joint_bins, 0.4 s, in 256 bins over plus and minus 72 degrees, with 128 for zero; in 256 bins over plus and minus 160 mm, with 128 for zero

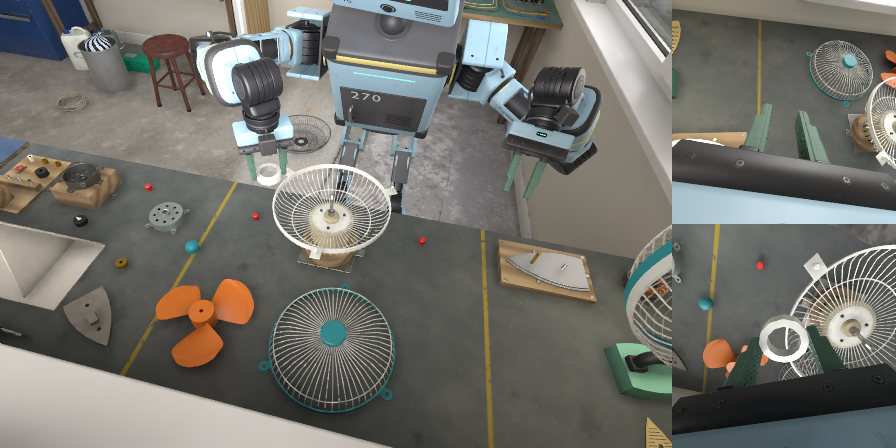R joints 135 31 -83 78 -82 105 -164, 585 -197 244, 0 0 -100, -53 85 0, 55. L joints 93 50 -22 117 -117 101 28, 564 316 296, 69 -15 -71, -21 -98 0, 30. Torso joints 344. Base. Camera 1164 59 797, -64 -11 -76, -21 98 4

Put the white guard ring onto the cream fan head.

129 108 127 120 130 125 136 105 128 128 128 128 128 128 128 69 128 128 128 128
